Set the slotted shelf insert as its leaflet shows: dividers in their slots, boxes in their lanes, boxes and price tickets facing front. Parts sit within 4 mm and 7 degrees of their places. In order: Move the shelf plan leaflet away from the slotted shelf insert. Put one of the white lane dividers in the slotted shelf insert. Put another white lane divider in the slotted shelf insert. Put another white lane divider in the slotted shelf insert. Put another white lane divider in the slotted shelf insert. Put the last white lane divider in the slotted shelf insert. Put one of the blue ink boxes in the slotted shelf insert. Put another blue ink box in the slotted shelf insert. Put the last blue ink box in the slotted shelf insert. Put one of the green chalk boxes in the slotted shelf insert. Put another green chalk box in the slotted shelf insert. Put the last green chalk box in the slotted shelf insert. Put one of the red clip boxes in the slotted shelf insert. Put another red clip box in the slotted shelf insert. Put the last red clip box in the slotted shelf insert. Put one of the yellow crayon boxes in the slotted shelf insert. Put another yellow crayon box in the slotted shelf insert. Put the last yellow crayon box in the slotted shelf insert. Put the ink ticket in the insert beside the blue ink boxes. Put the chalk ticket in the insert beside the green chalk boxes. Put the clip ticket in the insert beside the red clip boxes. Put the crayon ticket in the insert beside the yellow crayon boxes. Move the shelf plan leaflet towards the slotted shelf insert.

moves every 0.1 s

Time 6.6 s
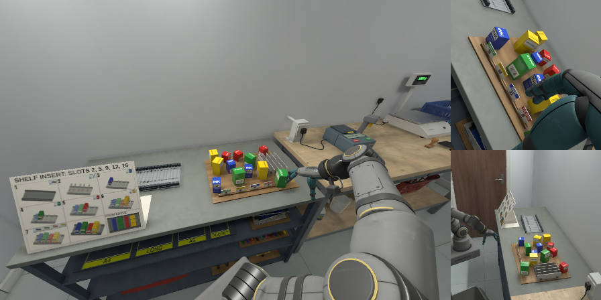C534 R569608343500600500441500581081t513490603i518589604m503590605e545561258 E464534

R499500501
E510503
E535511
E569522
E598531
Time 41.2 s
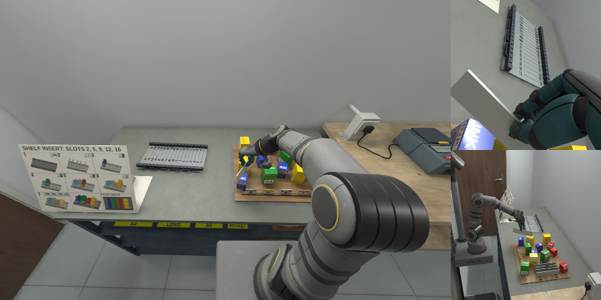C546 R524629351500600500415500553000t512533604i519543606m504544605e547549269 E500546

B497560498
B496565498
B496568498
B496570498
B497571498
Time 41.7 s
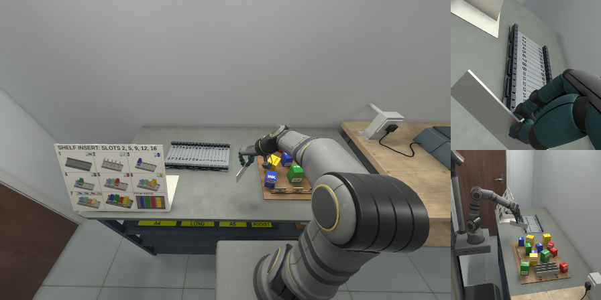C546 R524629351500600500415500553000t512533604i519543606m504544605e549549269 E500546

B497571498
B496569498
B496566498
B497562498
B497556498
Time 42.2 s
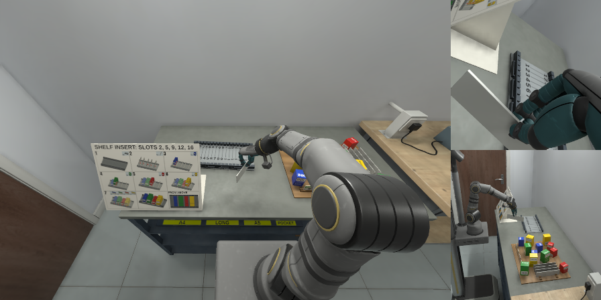C546 R524629351500600500415500553000t512533604i519543606m504544605e549549269 E500546

B497550498
B498543498
B499535499
B499526499
B499516500
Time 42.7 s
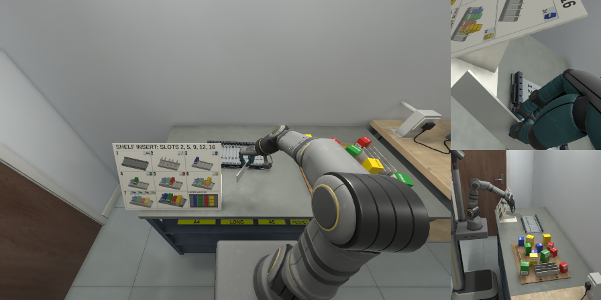C546 R524629351500600500415500553000t512533604i519543606m504544605e547549269 E500546

B499507500
hold
hold
hold
hold
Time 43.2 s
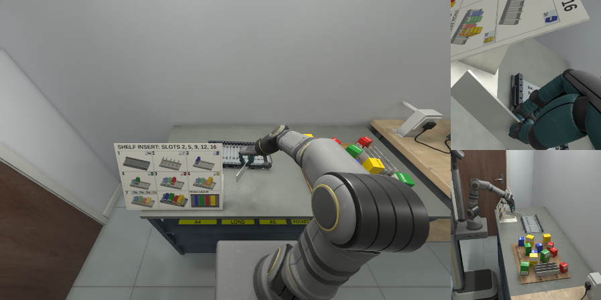C546 R524629351500600500415500553000t512533604i519543606m504544605e545549269 E500546

hold
hold
B503499500
B513496500
B524493500
B528492500
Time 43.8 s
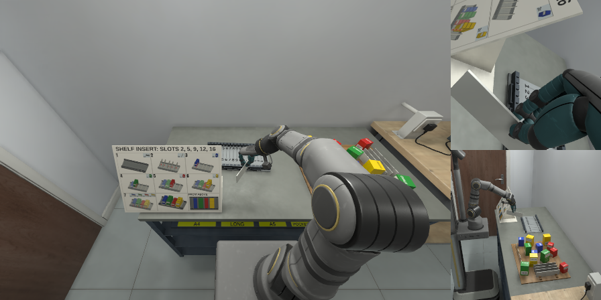C546 R524629351500600500415500553000t512533604i519543606m504544605e545549270 E500546

B520494500
hold
hold
Rt501516493i498490495
hold
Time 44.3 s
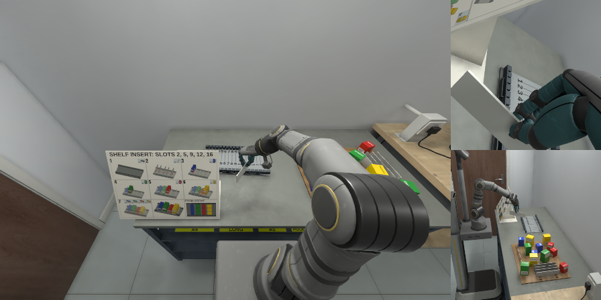C546 R524629351500600500415500553000t512533604i519543606m504544605e545549269 E500546

hold
R499478502
R496455504500498500500
R490437510500496500500
R483435517500493501500
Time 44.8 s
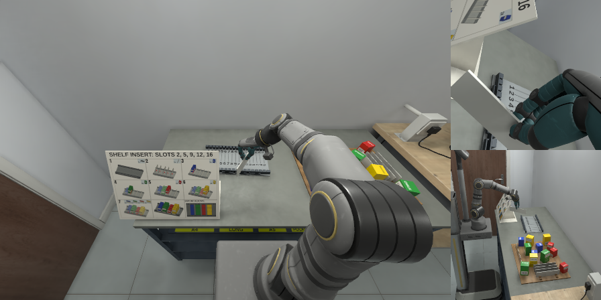C546 R522616352500600500414500552000t511533604i519543605m504544605e543549266 E500546

R472442528501490502500
R462454537501487502500
R454475545501484503500
R451494549501482503500
R451516548501483503500
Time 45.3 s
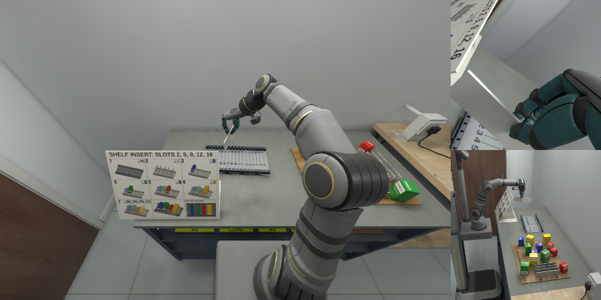C546 R505598368497600501405497532000t511533604i519543605m504544605e549555286 E500546

R453532545501484503500
R458547539501486503500
R465557534501488503500
R472565528501490502500
R478569522501492502500
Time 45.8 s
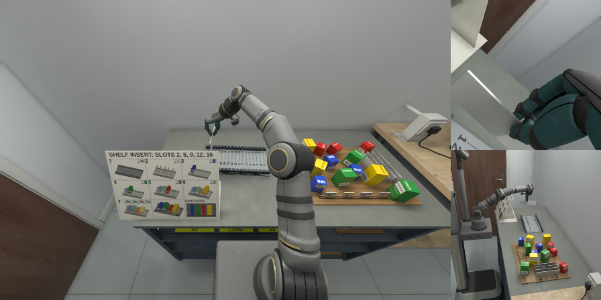C546 R488616384494600500401494513000t511533604i519543605m504544605e542577312 E500546

R484570516501494502500
R489568511501496501500
R494560506
R497548503501499500500
R499529501
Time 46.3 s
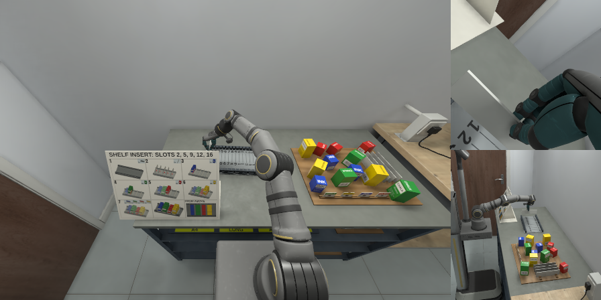C546 R482648390493600500400493505000t511533604i519543605m504544605e539592319 E500546

hold
hold
hold
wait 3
R501499499
hold
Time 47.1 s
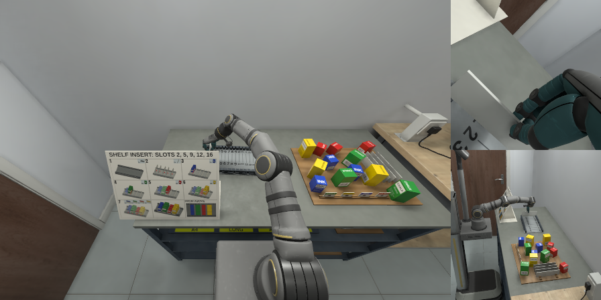C546 R482651390492600500400492505000t511533604i519543605m504544605e539594320 E500546

hold
hold
R501499500500500501500
R502501499502501504500
R504504498503502508500
R505505498504502510500
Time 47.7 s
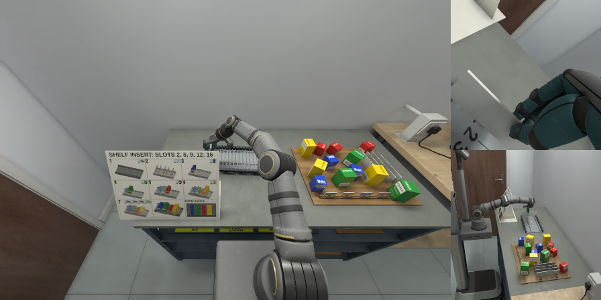C546 R482651390488599502401488506000t511533604i519543605m504544605e542592319 E500546

R505505498504502510500
R503505499503502507500
R502505499
R502504499
R503502500
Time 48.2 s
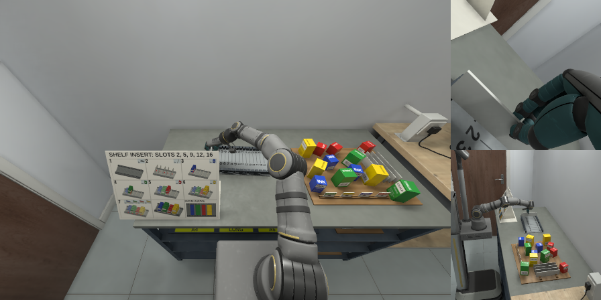C546 R483654390479598507403479508000t511533604i519543605m504544605e548591319 E500546

R504501500500500499500
R504500500500500498500
R501500501499500496500
R497500502499500494500
R494501502499500492500
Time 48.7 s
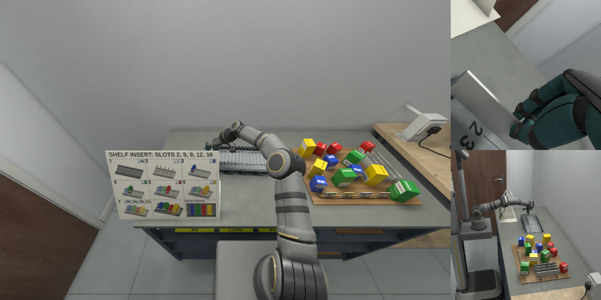C546 R484654390483598506402483508000t511533604i519543605m504544605e546591319 E500546

R493501501500500492500
R495501501500500493500
R497501501
R500502500500500499500
R503503499501500502500
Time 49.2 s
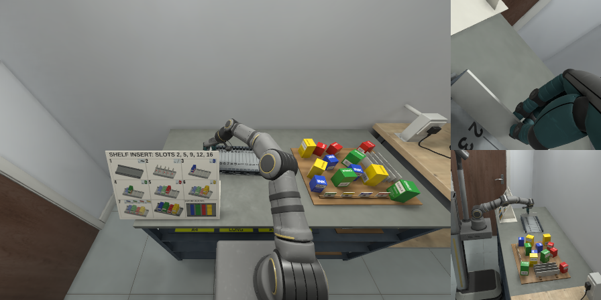C546 R482655390492600505401491508000t511533604i519543605m504544605e542591319 E500546

R504505499
R503505499500500502500
R501506499
R501507500
R501505500
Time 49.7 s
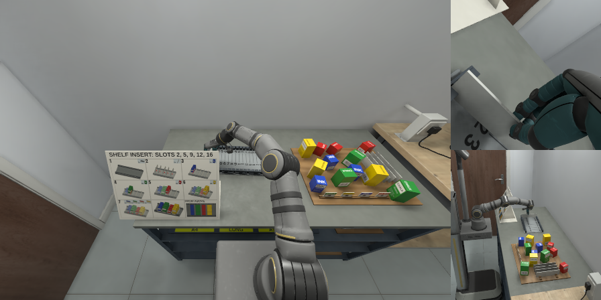C546 R482658390489599505401489508000t511533604i519543605m504544605e543592319 E500546

R501502500
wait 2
Rt501511496i499494498m501494497
Rt500503499i500499499m500499499
Rt500499500i500501500m500501500
Rt500499500i500501500m499501500
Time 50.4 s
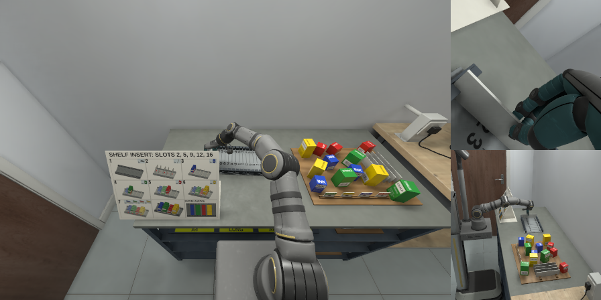C546 R482659390489599505401489508000t511532604i519544605m504545606e543592319 E500546

Rt500498500i500502500m499502500
Rt500498500i500502500m499502500
Rt500495500i500506500m500506500
Rt501496500i500506500m501506500
Rt501498500m502504500
